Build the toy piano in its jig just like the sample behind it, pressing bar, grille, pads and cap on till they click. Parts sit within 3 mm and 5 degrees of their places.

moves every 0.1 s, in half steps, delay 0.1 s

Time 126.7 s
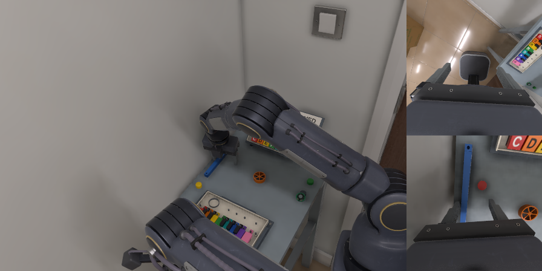C543 R488725455507598519592500462060e512619389 L475665314500600500512500599110e529588260

R502498499500500500460
R502498499500500500460
hold
hold
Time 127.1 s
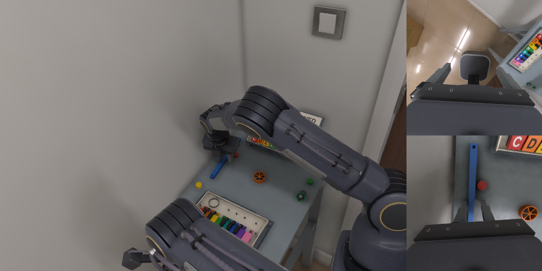C543 R488725455508598519592500462023e512619389 L475665314500600500512500599110e529588260

hold
hold
R502490499
R502480499
R503466496
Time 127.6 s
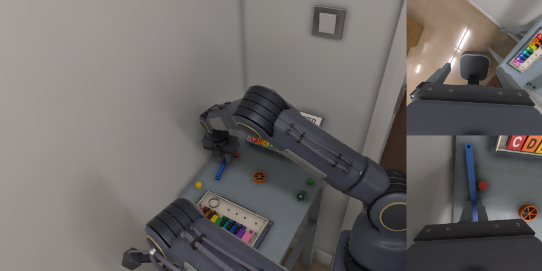C543 R488725455508598519592500462013e512619389 L475665314500600500512500599110e529588260

R501454493500504500500
R499452480500516500500
R498460459497534504500
R497474433495556504500
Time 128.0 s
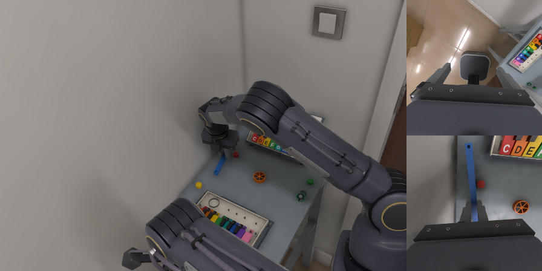C543 R488716453509598518589500455013e515614384 L475665314500600500512500599110e529588260

R494488410494576505500e482498435
R493496397494588505500e478506426
R492498391495596504500e482506425
R493498393496594500500e485508427
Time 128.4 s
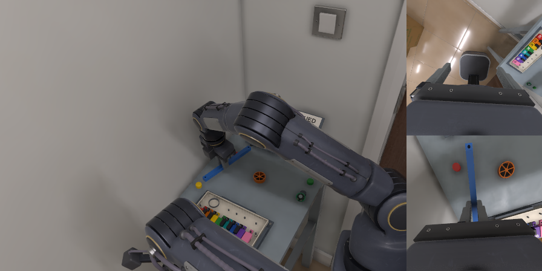C543 R487714437511599509559501419013e512613374 L475665314500600500512500599110e529588260

R491498393496594497500
R491498393497594495500
R492498395497592493500
R494502403498584492500
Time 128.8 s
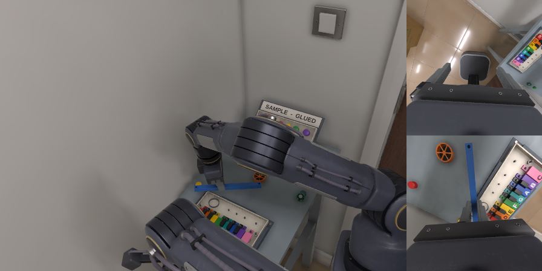C543 R485713415515599498495499400013e510615358 L475665314500600500512500599110e529588260

R495506420498570492500
R499508447499546494500
R499506474500524496500
R501506488
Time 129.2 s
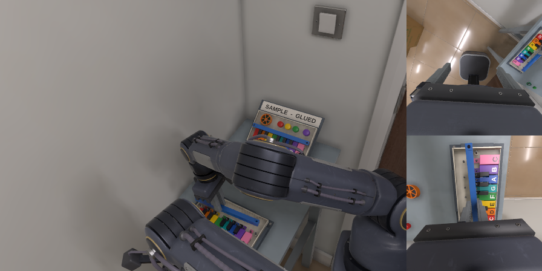C543 R483715399517598489448500415013e509617348 L475665314500600500512500599110e529588260

hold
hold
hold
hold
R504502503
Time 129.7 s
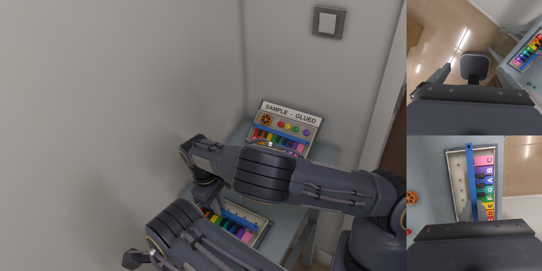C543 R483716397518598489444500417013e509618347 L475665314500600500512500599110e529588260

R504508505498502501500
R504510503
R502508499
R501508497
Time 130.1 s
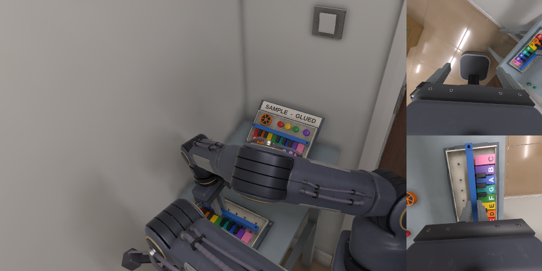C543 R484717398517598487444499417013e508619348 L475665314500600500512500599110e529588260

R501508497
R502508499
R502508499
R502510499
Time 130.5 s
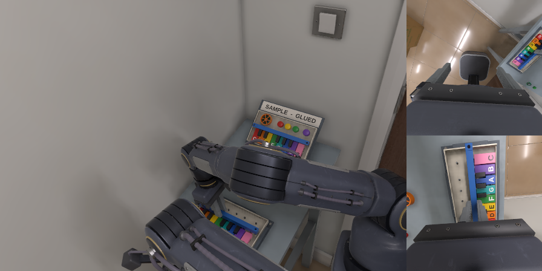C543 R483719397517598488444499417013e508619348 L475665314500600500512500599110e529588260

R502510499
R500512500
R500514500
R502516499
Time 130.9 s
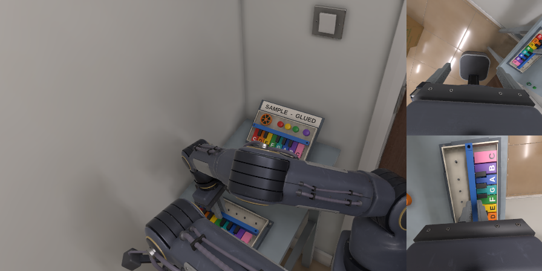C543 R483721397517598488444500417013e507621348 L475665314500600500512500599110e529588260

R502520499500500500500
R502520499
hold
R502510499
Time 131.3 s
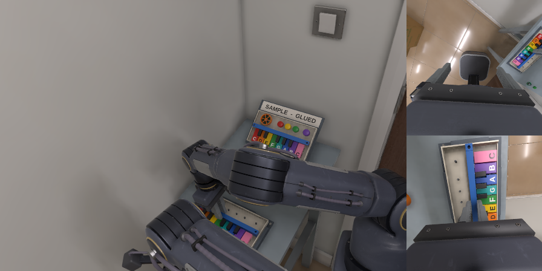C543 R483722397517598488444500417013e507621349 L476665314500600500513500599110e529588260

R502500499
R502498499
hold
hold
